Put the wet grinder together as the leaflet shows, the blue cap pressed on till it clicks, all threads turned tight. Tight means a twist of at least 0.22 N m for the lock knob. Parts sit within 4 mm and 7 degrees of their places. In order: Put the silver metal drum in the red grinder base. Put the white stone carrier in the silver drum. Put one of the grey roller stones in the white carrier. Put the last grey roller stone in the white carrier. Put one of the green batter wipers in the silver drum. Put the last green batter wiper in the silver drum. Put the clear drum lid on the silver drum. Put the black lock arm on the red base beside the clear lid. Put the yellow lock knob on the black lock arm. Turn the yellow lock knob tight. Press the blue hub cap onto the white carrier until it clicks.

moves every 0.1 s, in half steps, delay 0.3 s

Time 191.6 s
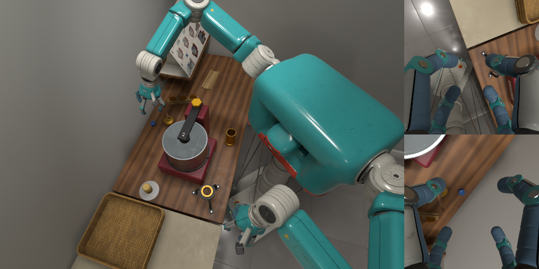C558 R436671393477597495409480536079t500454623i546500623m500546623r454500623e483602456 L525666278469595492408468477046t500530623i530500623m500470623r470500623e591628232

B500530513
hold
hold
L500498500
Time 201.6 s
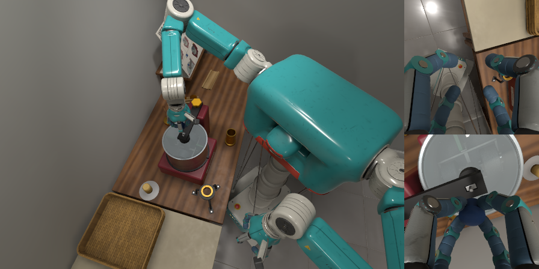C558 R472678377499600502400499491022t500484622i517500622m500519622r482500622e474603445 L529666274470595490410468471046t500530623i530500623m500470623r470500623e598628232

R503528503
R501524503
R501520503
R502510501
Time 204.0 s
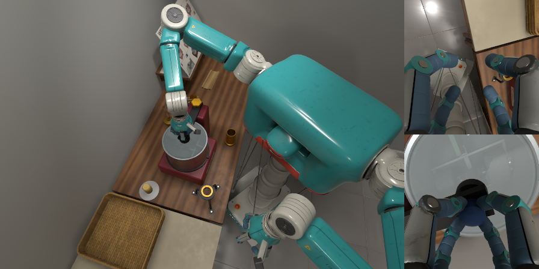C558 R472690377498600504400499492021t500484622i517500621m500518622r482500622e470607441 L529666274470595490410468471046t500530623i530500623m500470623r470500623e598628232

Rt500508496i488500494m500487494r513500494
Rt500499500i501500500m500501500r499500500
R502492501t500498500i502500500m500502500r498500500
Rt500497500i502500500m500502500r498500500
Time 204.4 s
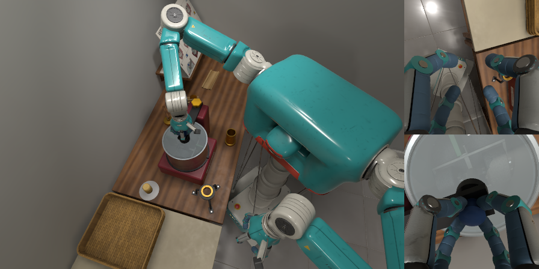C558 R472690377498600504400499492022t500484622i517500621m500519622r482500622e470607442 L529666274470595490410468471046t500530623i530500623m500470623r470500623e598628232

R502490501t500497499i503500499m500503499r497500499
R502470501t500487500i513500500m500512499r488500499
R501450503t500481501i520500501m500519500r481500500e513480511
R504440512496500507500i517500501m500515501r484500501
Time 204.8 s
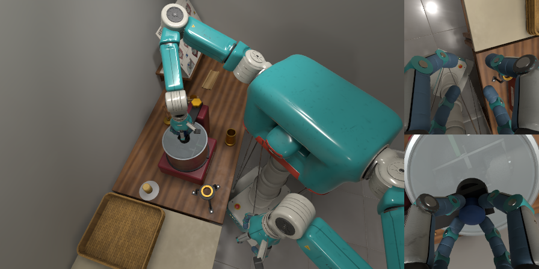C558 R472689377498600504400499492029t500480622i520500622m500522623r478500623e470607442 L529666274470595490410468471046t500530623i530500623m500470623r470500623e598628232

R505436525491500514500i510500501
R505440535487500521500m500503500
R505444537486498525500 L501496503
R503450535486498523500
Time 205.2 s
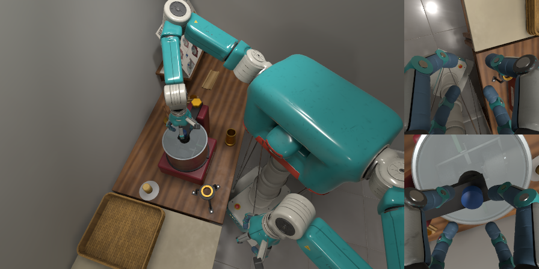C558 R472677379493600500401493492064t500462623i538500623m500539623r462500623e475603449 L529666274470595490410468471046t500530623i530500623m500470623r470500623e598628232

R501458528490500518500
R501476517495500509500
hold
hold
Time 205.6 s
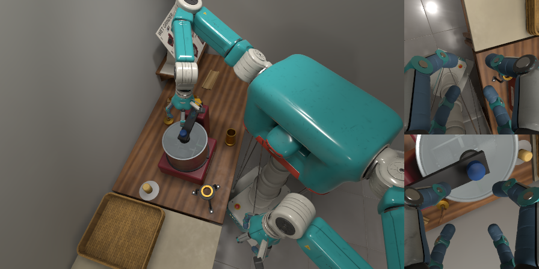C558 R473667386478597491403477493065t500461623i539500623m500539623r460500623e484606464 L529666274470595490410468471046t500530623i530500623m500470623r470500623e598628232

R502498501
hold
hold
hold
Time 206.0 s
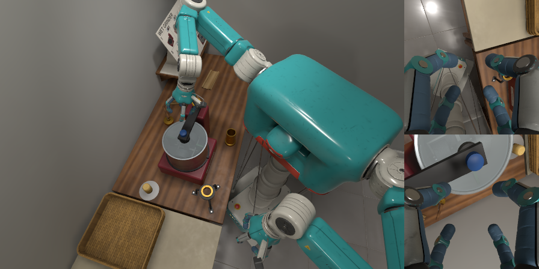C558 R472665387476596490403475493065t500461623i539500623m500539623r460500623e485607465 L529666274470595490410468471046t500530623i530500623m500470623r470500623e598628232

hold
hold
hold
hold
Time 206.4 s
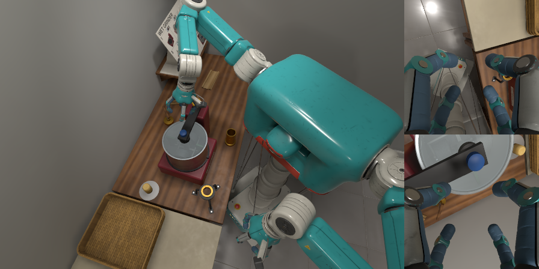C558 R472665387476596490403475493065t500461623i539500623m500539623r460500623e485607465 L529666274470595490410468471046t500530623i530500623m500470623r470500623e598628232

hold
hold
hold
hold
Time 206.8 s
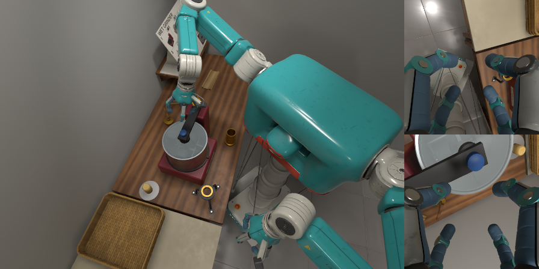C558 R472665387476596490403475493065t500461623i539500623m500539623r460500623e485607465 L529666274470595490410468471046t500530623i530500623m500470623r470500623e598628232

hold
hold
hold
hold
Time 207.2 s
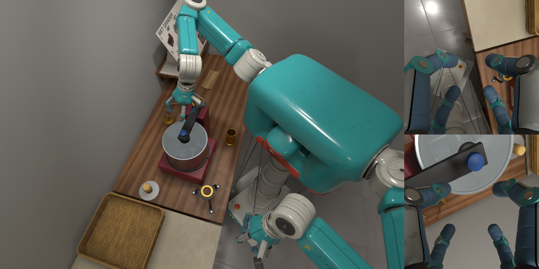C558 R472665387476596490403475493065t500461623i539500623m500539623r460500623e485607465 L529666274470595490410468471046t500530623i530500623m500470623r470500623e598628232

done
